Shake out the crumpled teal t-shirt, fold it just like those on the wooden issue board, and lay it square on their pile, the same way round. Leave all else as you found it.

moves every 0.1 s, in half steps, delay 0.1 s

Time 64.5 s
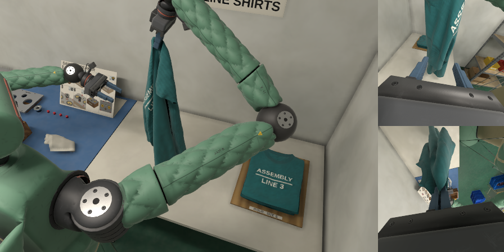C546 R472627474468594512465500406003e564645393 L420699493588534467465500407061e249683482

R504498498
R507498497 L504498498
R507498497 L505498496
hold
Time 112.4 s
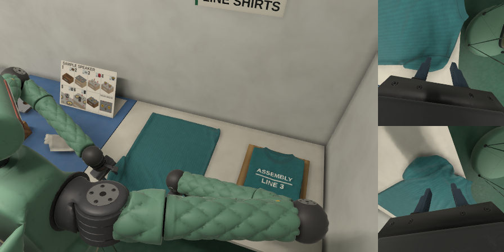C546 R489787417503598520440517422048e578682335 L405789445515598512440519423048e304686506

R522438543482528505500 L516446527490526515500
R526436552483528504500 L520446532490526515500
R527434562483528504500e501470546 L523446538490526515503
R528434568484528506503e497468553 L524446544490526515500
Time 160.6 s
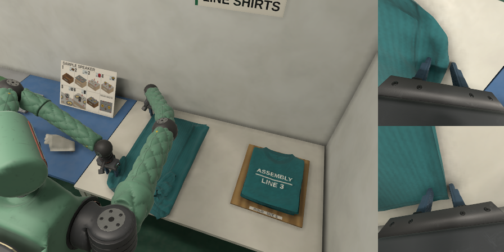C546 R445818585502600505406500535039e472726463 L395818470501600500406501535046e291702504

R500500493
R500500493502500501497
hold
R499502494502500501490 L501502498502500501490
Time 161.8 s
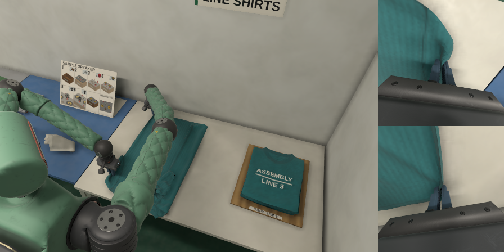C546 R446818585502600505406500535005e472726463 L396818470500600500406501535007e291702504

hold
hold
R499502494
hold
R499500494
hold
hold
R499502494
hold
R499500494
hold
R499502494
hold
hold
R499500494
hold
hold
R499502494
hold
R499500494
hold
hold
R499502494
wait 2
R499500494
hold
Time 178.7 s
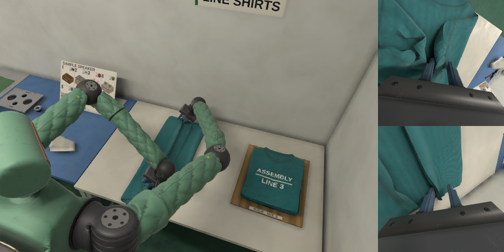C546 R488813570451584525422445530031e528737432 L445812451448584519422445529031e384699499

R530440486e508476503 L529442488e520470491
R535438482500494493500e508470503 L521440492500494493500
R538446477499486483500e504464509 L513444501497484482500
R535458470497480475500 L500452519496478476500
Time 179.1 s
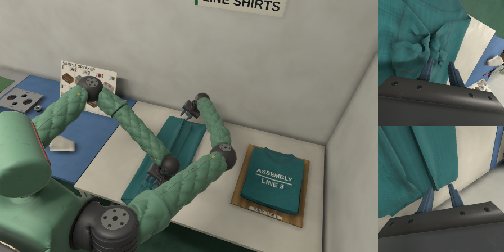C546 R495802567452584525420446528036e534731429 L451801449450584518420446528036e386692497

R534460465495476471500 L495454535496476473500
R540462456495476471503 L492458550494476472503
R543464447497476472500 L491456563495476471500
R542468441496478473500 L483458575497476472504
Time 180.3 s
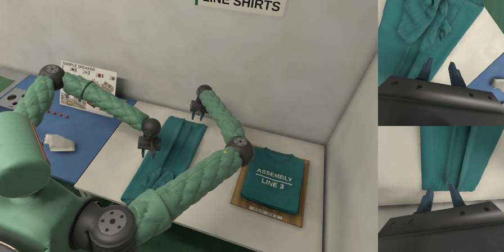C546 R512789548482598509402482501039e547712420 L447784473482598500402482500040e344686509

R491494499 L495496497
R491494499
L497496498
R497496501
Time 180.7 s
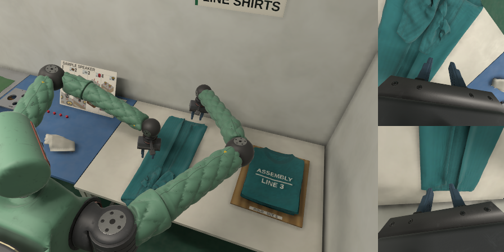C546 R511789548483598509402483501039e547712420 L447784473482598500402482500040e344685509

hold
hold
R502500501499486497500 L509504539502486497500
R507506504502472494500 L517510577503474495500e493520503
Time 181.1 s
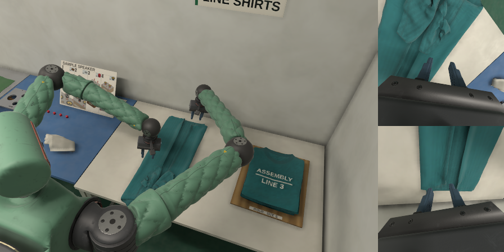C546 R511789548483598509402483501039e547712420 L447784473482598500402482500040e344685509

R507510507503468492500 L520516598503468495500e496520502
R509510508503468492500 L522516599504466493500
R510508506500466493500 L522514599504466493500
R510506506500466493500 L522512599504466493500
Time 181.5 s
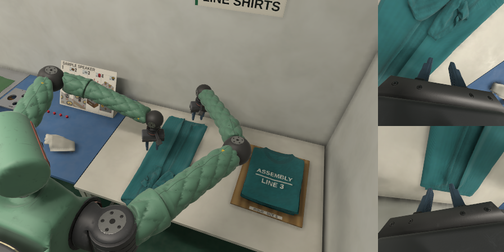C546 R513791550485599507403487480039e545713422 L451787491486599499403486479040e342688509

R508506505503466492500 L521514594506468494500
R508508505503466492500e471510527 L522514595506468494500
R510508506503466492500 L523512598504466493500
R509508508503468492500 L521512597504466493500
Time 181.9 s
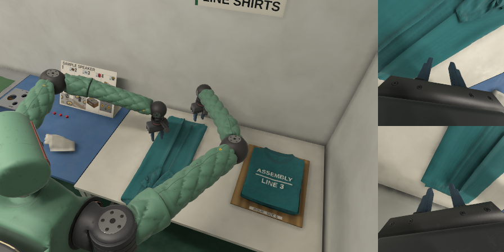C546 R515794551489599505410492456039e542713425 L456791512490599499411490456040e342693509

R507510507501466491500 L520516598506468494500e537536498
R509508508501466491500 L522514599506468494500e541532495
R509506508502468494500e471516524 L521514597504468493500e544536495
R510510506502468494500e468520527 L521514594504466493500
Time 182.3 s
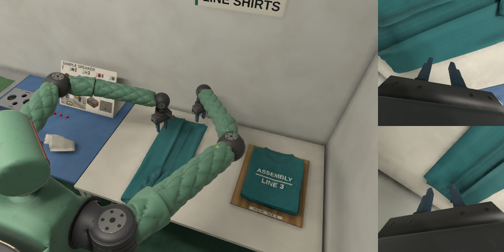C546 R518796554493600504424497436039e540713428 L461794533494600499424495436040e347697509

R509506508503466492500 L521512597506466494500
R507508507503466492500 L521512597506466494500
R507510507501466491500 L522516599507466493500
R509508508501468491500 L522514599507468493500
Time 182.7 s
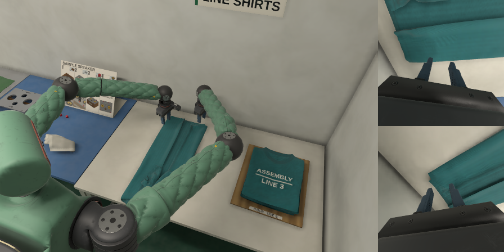C546 R520799555497600504441501419039e538714429 L466798554498600501442499419040e355702508

R509508508503466492500 L521512597506468494500
R510508506502468494500 L520512588504470493500
R505502503500480496500 L512504555503480495500
hold
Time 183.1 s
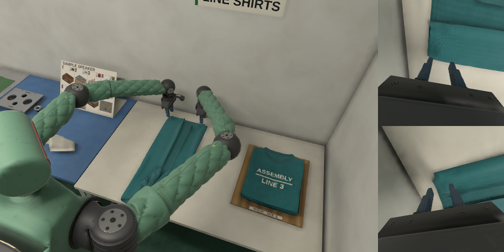C546 R523802558501600504463505407039e536716431 L471801574501600504462504408040e367710504

L497494498
hold
hold
hold
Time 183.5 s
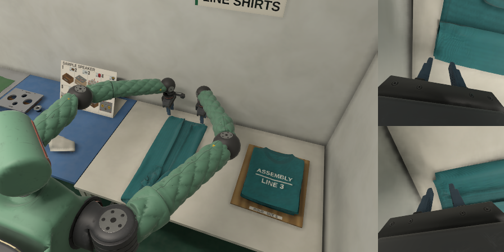C546 R523802558502600505465505406039e536716431 L472802577502600504465505406040e369711504

R500500500
R501500498
hold
R499496497
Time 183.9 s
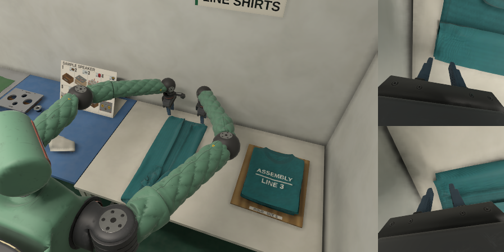C546 R523802558502600504465505406039e536716431 L472802577502600505465505406040e369711504

hold
hold
R495514504499500502500e462520530 L501514503499500502500
R492532509497500501500 L502534504
R491542511496500502500 L504546505496500502500
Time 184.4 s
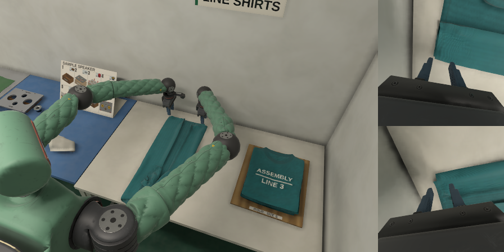C546 R523803558501600504465505406039e535716432 L472803577502600504465505406040e370712503

R494540510496500502500 L501542506496500502500
R494538510496500502500 L501540503496500502500
R493536507496500500500 L499534502496500502500
R492520505 L497522501
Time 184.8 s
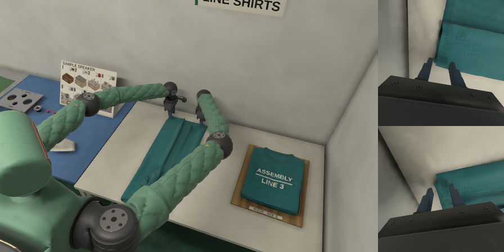C546 R522813561500600501465501406039e529722436 L473813579500600501465501406040e378720499

R496504500 L498504496
hold
hold
hold
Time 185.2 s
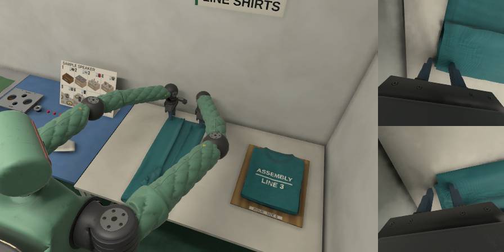C546 R522816562500600500465500406039e526724438 L474816579499600500465500406040e382723497

R498500499 L495500497
R498504499 L495502497
R498504499 L496502495
R497502498 L496500495
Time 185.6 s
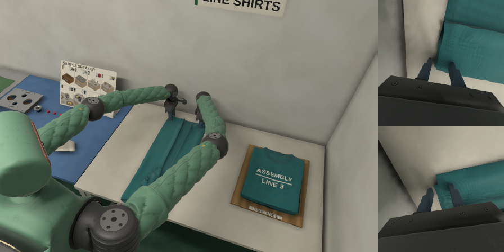C546 R522817562500600500465500406039e525725438 L473817580499600500465500406040e382723497

R497502498 L496502495
R497502498 L494502494
R498504499 L495502492
R498506499 L496502495
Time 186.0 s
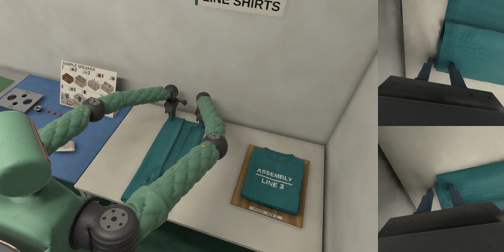C546 R522818562500600500465500406039e525726439 L474818579499600500465500406040e383724497

R498496496 L494494494
L496492495
hold
R497496498
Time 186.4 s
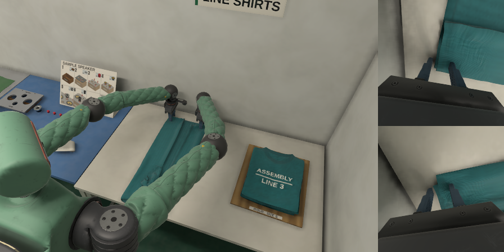C546 R522818562500600500465500406039e525726439 L473818580499600500465500406040e383724497

L493494496
hold
hold
R498498499 L496496495
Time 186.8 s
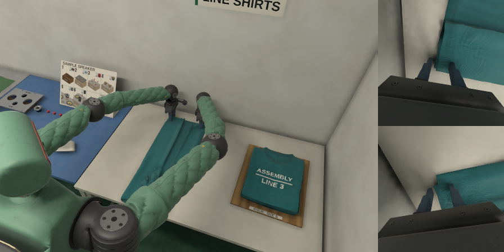C546 R522818562500600500465500406039e525726438 L474818580499600500465500406040e383724497

R498500499 L496498495
L496500495
hold
R497502498
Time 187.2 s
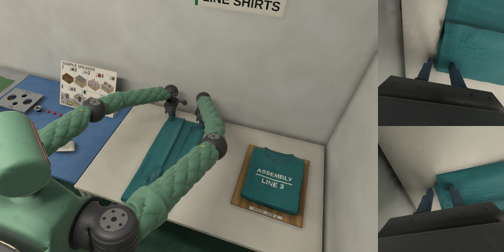C546 R522818562500600500465500406039e525726439 L474818580499600500465500406040e383725496

R497502498500500500494 L494500494501500498493
hold
R496500495503500499488 L493500493503500499487
R497500493 L494500491
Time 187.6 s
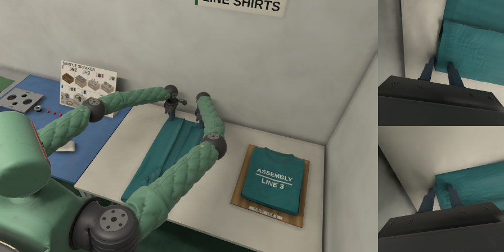C546 R522818562500600499465499406028e524726439 L474818579500600500465500406027e383725496

R498502492501500498492 L494500491500500500493
R495502492500500500500 L494502491
R497502493500500500493 L494502491500500500493
R497502493 L494500491
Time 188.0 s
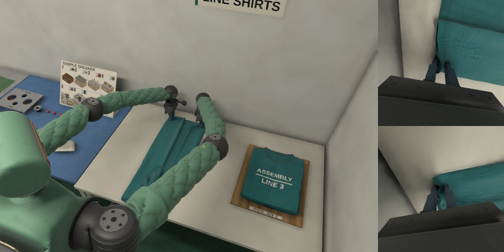C546 R521818561500600500465500406013e526726438 L473818578500600500465500406013e382724497

R497502493500500500496 L494502491500500500496
R495502492
R496502491500500500495 L493502493501500498495
R496500491 L494500491
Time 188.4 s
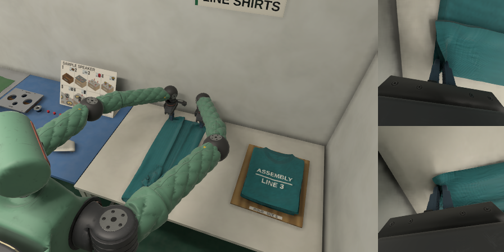C546 R521818560499600500466500406003e527726437 L473818578500600500465500406005e380724498

R498502492 L494500491
L495502492
hold
R498500496499502497490
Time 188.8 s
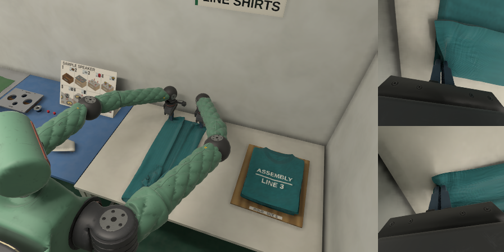C546 R521818559499600500466500406003e528726436 L473818577500600500465500406005e378723499

hold
R498502496500500500500
hold
hold
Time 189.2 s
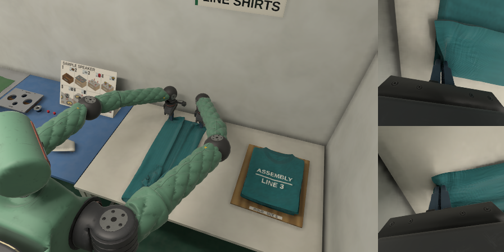C546 R521818559500600500465500406003e528726436 L473818577500600500465500406005e378723499

hold
R498486492501500498500 L494486494503500499500
R499472487505500496500 L491470492506500499500
R498462485508500495500 L490460489508500498500
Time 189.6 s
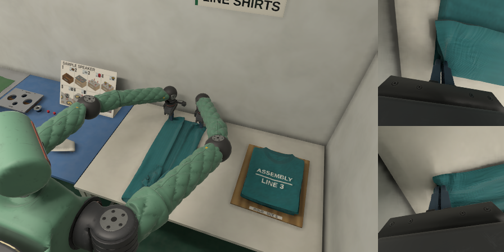C546 R521817559500600501465501406003e529725436 L473817576500600501465502406005e377722499

R496458483507500497500 L491458485508500498500
R493460481507500497500 L490460482507500497500
R491462480507500497500 L489464481507500497500
R489466476508500498500e514490490 L488466478507500497500
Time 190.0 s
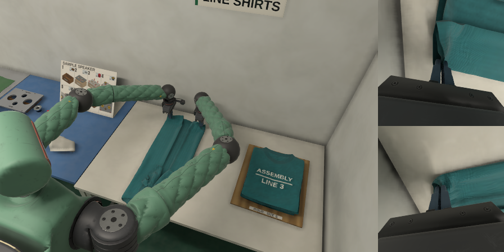C546 R520810555503600506465507406003e536721430 L471810574502600507465507407005e368715504

R490468475508500498500 L488468474507500497500
R488470471507500497500 L488470471507500497500
R488472471507500497500 L488474471507500497500
R491482477 L490482479
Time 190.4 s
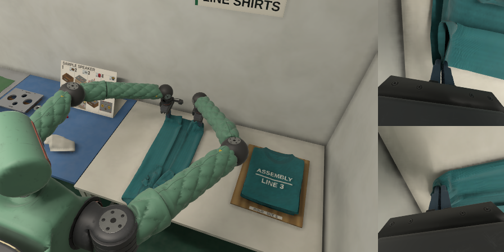C546 R518804550505599512466513407003e543716424 L469804568504599512465513407005e359708506

R495492490
hold
hold
hold
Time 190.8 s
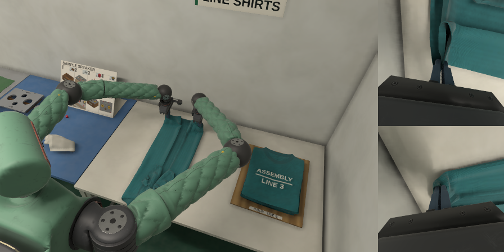C546 R518803548505599513466514407003e546715421 L468803567504599513465513407005e356706507

hold
R497492498 L497494498503500499500
R497492498 L498494499
R497494498
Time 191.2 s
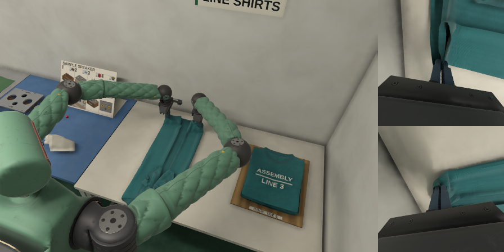C546 R518802548505599513466514407003e546715421 L468803567504599514465514407005e356706507

hold
hold
hold
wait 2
R493476481503500499500 L490474482501500498500
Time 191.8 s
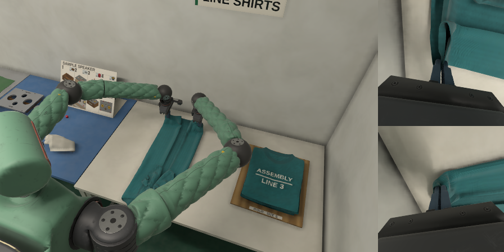C546 R518802548505599513466514407003e546715421 L469803567504599514465514407005e356706507

R487454465506500499500 L485454464504500498500
R485440457507500497500 L480440457507500497500
R481442455506500499500e518480479 L481442455
R483446456506500499500e517476480 L480444457504500498500
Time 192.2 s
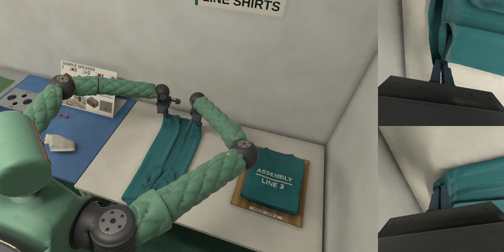C546 R515794542506598516466517408003e551711415 L466794560506598517466518408005e350699509

R485450457504500498500e516484479 L482448458504500498500
R483452456504500498500e515488481 L481450455504500498500
R481450455506500499500 L480448454504500498500
R481450452507500497500 L479450451507500497500
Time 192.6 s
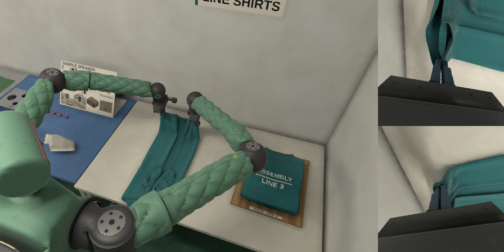C546 R512784533507598520466521408003e557705408 L462784551507598520466521408005e342691509

R481450452506500499500 L481448452507500497500e482470498
R479450451506500499500 L480450449506500499500
R479450451506500499500 L479452451506500499500
R480452449505500496500e514484478 L479454451506500499500
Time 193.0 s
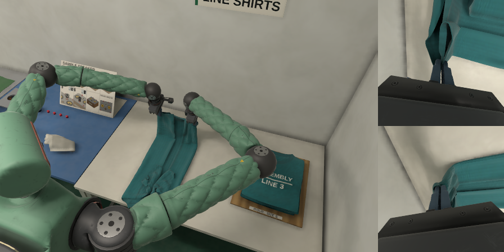C546 R509774523509597524466526410003e562701399 L459774541509597524466526409005e335682509

R478456448505500496500e511484479 L478456448504500498500
R478454448506500499500e512486477 L478456448504500498500e496494500
R479458451506500499500e511490476 L479460451506500499500e488486497
R485474467 L485474467504500498500e495488497
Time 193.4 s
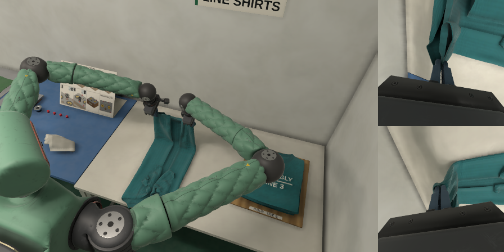C546 R505765512510595528467530411003e566696392 L455765531510596528467529410005e328675508

R493488488 L493486488
hold
hold
hold
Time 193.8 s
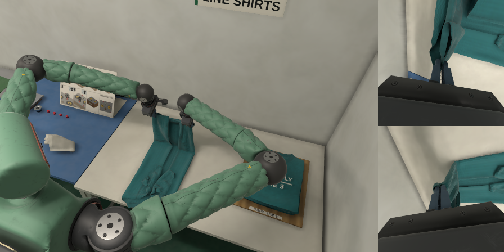C546 R504763510511595529467531411003e567695389 L454763528511595529467531411005e327672507

hold
hold
hold
hold
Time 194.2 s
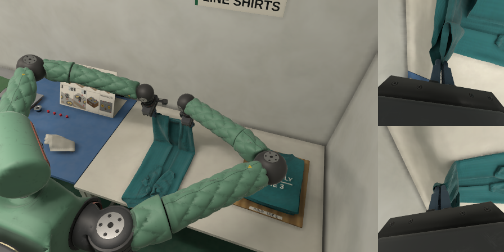C546 R504763510511595529467531411003e567695389 L454763528511595529467531411005e326672507

hold
hold
hold
hold
hold
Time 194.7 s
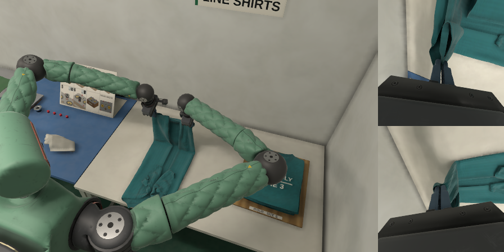C546 R504763510511595529467531411003e567695389 L454763528511595529467531411005e326672507

hold
B494500500
B482500500
B468500500
B455500501
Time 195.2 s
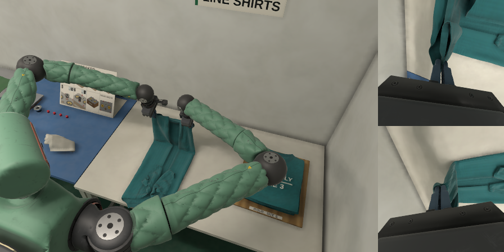C546 R503764508511595528467530411003e566695386 L453764527511595528467530411005e325672504

L493486488 B445500502
B438499503
B436499502
B440501500
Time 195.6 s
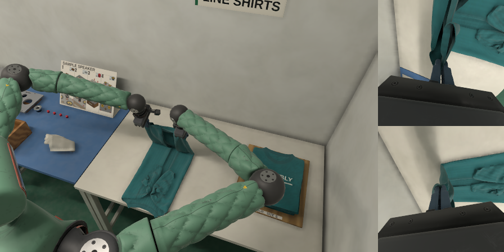C546 R494762487511595529467531411003e559695366 L444762505511595529467531411005e317671484

B449501499
B460501499
B474501499
B489501499
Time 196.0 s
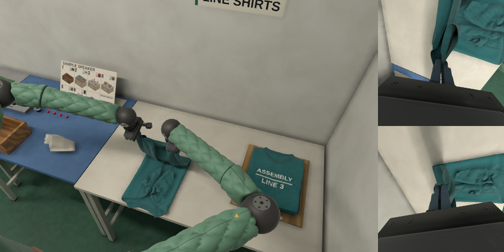C546 R487763466511595529467531411003e551696347 L437763485511595529467531411005e311673464

hold
hold
hold
hold
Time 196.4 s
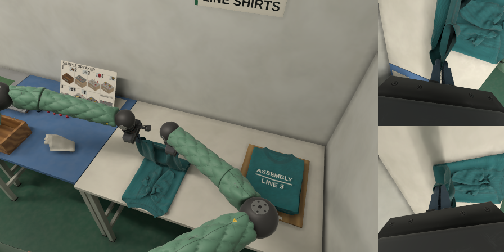C546 R487764465511595528467530411003e550696344 L437764484511595528467530411005e310673461

hold
hold
hold
hold
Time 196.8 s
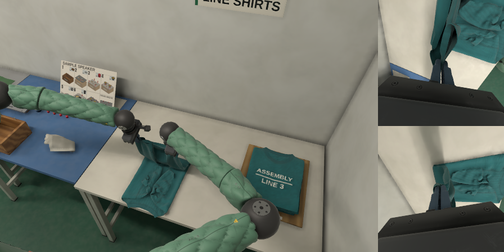C546 R486763464511595529467531411003e550695343 L436763482511595529467531411005e309672461

hold
hold
hold
hold
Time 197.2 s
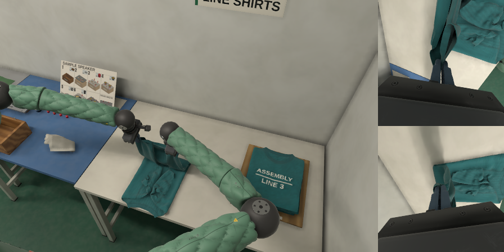C546 R486764464511595529467531411003e550695343 L437763483511595529467531411005e309672461

hold
R491516480504500498500 L490518479504500498500
R485536460507500497500 L483538460507500497500
R483546449509500496500 L479546451508500498500
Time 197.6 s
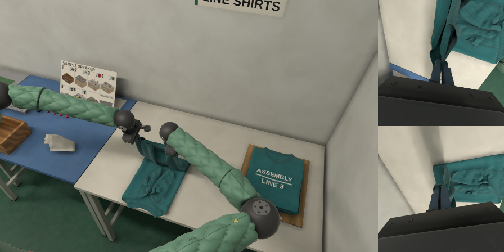C546 R486764463511595530467532411003e550696343 L436764481511595529467532411005e309673461

R483544449508500498500 L481544452508500498500
R483548449508500498500 L481546452508500495500
R481548452507500497500 L481548452508500495500
R481548452508500495500e504524486 L479548451508500498500e511528505
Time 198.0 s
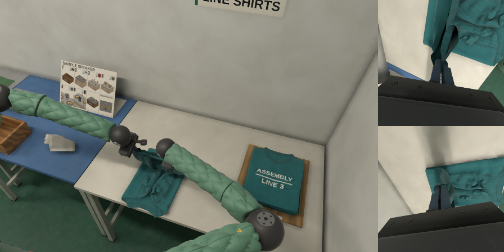C546 R483774453513593535468538413003e553701336 L432774472513593535468537413005e307677462

R482544453509500496500 L479548451508500498500e511528505
R482546453508500498500 L481546452507500497500e511532505
R481546452507500497500 L482546453507500497500
R480546454508500495500 L482546453509500496500
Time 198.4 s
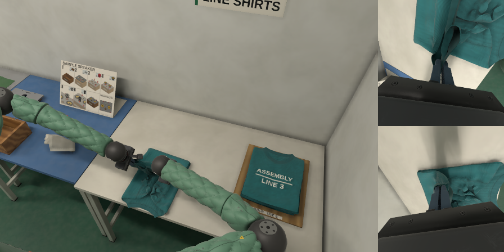C546 R480785443515590541468543416003e555706331 L428785462515590540469543415005e308682463

R481548452509500496500 L481548452509500496500
R480546454508500498500 L480546454509500496500
R482546453507500497500 L480548454507500497500e517540504
R481548452508500495500 L481548452507500497500
